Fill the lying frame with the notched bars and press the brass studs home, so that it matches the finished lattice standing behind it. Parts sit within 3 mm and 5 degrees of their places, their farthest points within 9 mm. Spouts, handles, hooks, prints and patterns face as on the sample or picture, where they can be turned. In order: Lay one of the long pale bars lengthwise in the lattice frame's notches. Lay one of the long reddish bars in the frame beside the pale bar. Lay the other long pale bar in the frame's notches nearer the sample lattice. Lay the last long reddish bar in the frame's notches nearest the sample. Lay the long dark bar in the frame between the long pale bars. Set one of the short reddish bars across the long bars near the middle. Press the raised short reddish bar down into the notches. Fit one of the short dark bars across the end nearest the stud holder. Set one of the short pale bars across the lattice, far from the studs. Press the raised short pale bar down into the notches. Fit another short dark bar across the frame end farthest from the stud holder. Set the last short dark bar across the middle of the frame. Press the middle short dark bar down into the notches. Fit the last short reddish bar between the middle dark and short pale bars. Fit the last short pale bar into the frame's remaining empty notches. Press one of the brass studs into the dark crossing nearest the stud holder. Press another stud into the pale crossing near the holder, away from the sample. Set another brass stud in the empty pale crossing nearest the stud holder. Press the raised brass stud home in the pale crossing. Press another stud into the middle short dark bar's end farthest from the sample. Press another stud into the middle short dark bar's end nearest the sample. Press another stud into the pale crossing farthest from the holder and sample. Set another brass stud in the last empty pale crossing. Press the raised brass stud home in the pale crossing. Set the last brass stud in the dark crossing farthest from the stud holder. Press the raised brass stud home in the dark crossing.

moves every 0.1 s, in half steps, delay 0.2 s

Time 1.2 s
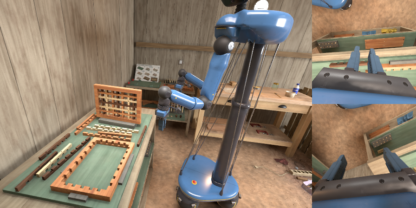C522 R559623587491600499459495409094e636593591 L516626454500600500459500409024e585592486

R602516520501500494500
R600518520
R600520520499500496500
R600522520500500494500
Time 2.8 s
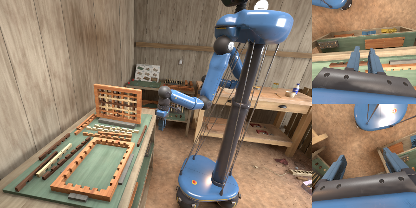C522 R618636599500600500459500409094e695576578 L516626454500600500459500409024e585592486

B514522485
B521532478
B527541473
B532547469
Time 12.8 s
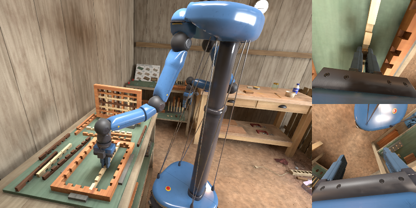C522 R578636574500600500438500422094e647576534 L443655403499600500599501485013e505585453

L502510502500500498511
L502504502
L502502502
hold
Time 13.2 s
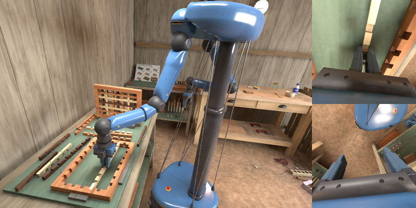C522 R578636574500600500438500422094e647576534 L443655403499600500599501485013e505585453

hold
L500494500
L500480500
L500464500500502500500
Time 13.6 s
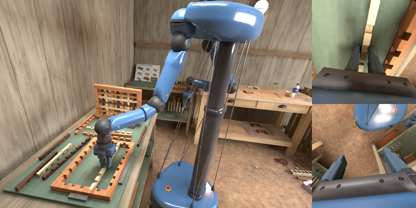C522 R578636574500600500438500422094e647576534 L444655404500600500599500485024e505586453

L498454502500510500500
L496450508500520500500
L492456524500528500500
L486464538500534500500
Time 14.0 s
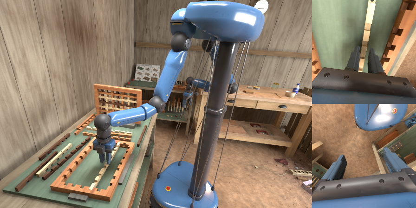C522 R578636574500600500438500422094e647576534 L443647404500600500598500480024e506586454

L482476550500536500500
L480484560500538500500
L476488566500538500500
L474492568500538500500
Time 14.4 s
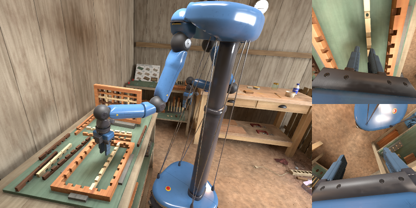C522 R578636574500600500438500422094e647576534 L441641411499600500591501459024e506587457

L476496568500538498500
L478496566502536498500
L478496562502536500500
L478498558500538502500
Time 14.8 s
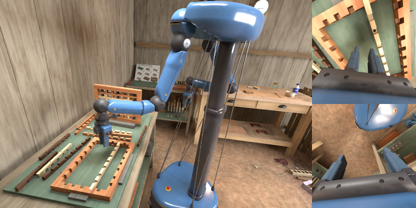C522 R578636574500600500438500422094e647576534 L435639426500600499575500434024e506588463

L478502558500538500500
L480502556500538500500
L480504554500538500500
L480506554502536500500
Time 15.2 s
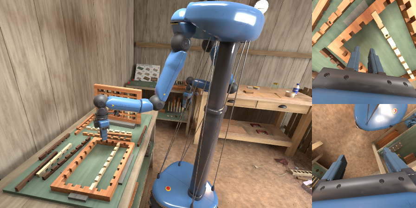C522 R578636574500600500438500422094e647576534 L430639441500600499550500413024e505588466

L482508554502536500500
L482508554500538500500
L480512554500538500500
L480514554500536500500
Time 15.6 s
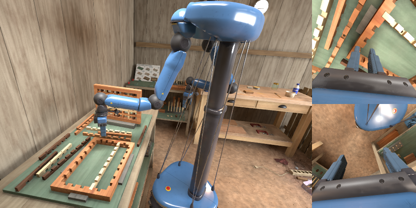C522 R578636574500600500438500422094e647576534 L426640453500600500524500403024e504588470

L482518552500534500500
L484522548502534500500
L486518538502526500500
L490512526500516500500
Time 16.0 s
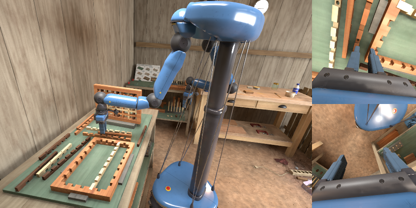C522 R578636574500600500438500422094e647576534 L422644465500600500496500400024e501587473

L496506512500508502500
hold
hold
hold
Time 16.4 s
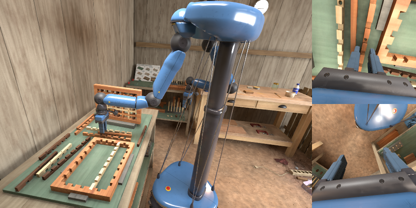C522 R578636574500600500438500422094e647576534 L420646469500600500485500401024e500587474

hold
L498514500
L498530498
L498536498
L498536500
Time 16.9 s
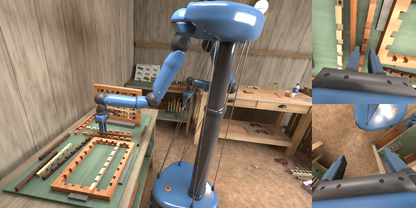C522 R578636574500600500438500422094e647576534 L420648469500600500485500401024e500587474

L500532500
L502526500
L502514500
L500504500
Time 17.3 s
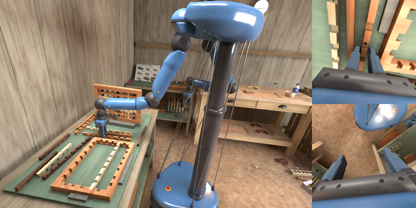C522 R578636574500600500438500422094e647576534 L420655469500600500485500401024e499586474

hold
L500500500500500500476
hold
hold
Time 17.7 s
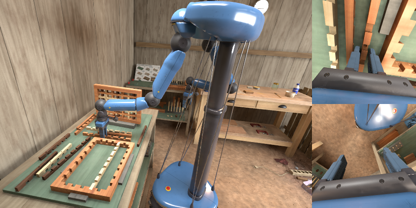C522 R578636574500600500438500422094e647576534 L420657469500600500485500401024e499586474

hold
hold
hold
L500482500
L500462500500498500500
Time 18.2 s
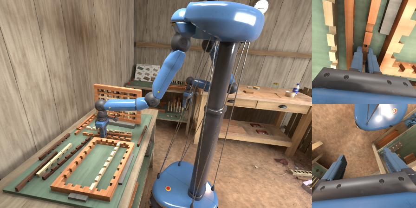C522 R578636574500600500438500422094e647576534 L420657469500600500485500401013e499586474

L502450498500492500500
L504446492500484498500
L510452478500474498500
L518462464500466500500
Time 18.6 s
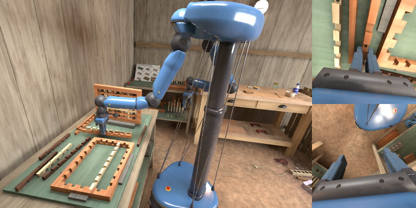C522 R578636574500600500438500422094e647576534 L420649469500600500489500401013e500587474

L526472450500462500500
L530480440500462500500
L532488434500462500500
L532490430500462500500
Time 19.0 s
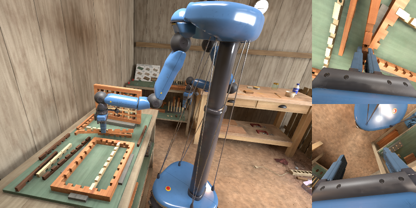C522 R578636574500600500438500422094e647576534 L424641460500600500515500401013e503588472

L534494430500462498500
L534496432498462498500
L532496436498462500500
L530498438500462500500
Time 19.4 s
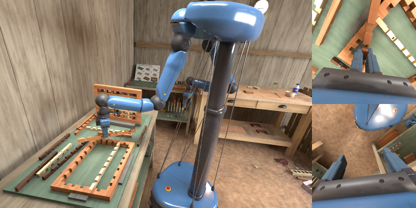C522 R578636574500600500438500422094e647576534 L432640445500600501543500410013e507589469

L530500440500464500500
L528502442498464500500
L528504444498462500500
L528504444500462500500
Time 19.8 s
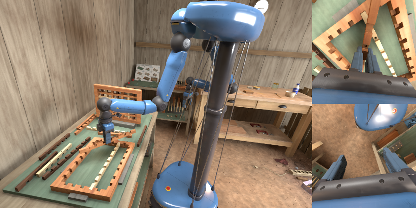C522 R578636574500600500438500422094e647576534 L438639431500600500567500426013e510589466

L528506444500462500500
L526510444500462500500
L528512444500464500500
L528514444498464500500
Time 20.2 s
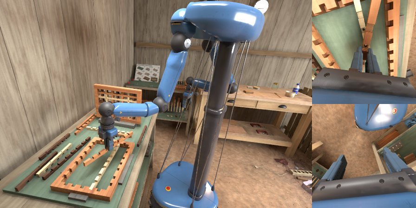C522 R578636574500600500438500422094e647576534 L444641419500600500586500449013e511589462

L526518446498464500500
L524520450500466500500
L518516462500474500500
L512512476500484500500
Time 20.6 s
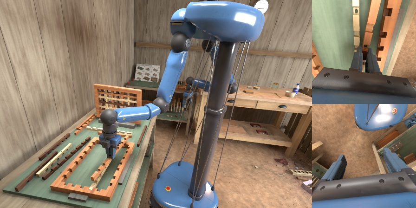C522 R578636574500600500438500422094e647576534 L450645406500600500597500474013e512589459

L506506488498492500500
hold
hold
hold
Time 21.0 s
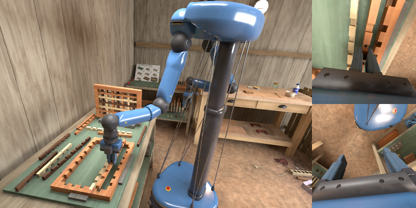C522 R578636574500600500438500422094e647576534 L452647402500600499599500485013e511588456

L500500500
L500504500504500498500
L500508502506500498500
L500510502506500498500
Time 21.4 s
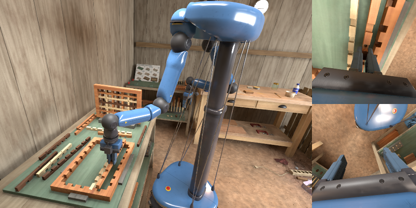C522 R578636574500600500438500422094e647576534 L452647402500600499599500485013e512588456

L500510502
L500510500
L500508496
L500514496500500502500
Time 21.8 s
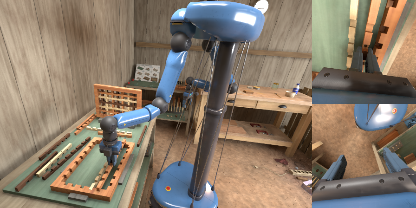C522 R578636574500600500438500422094e647576534 L452650402501600502599499485013e510588455

L500524498496500502500
L500532500
L500536502
L500528500
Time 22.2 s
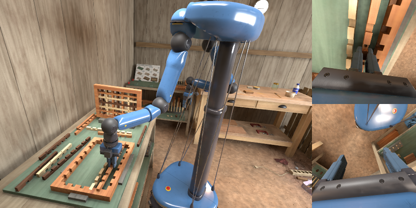C522 R578636574500600500438500422094e647576534 L452653402500600500599500485013e511588455

hold
hold
hold
L502510500498500500511
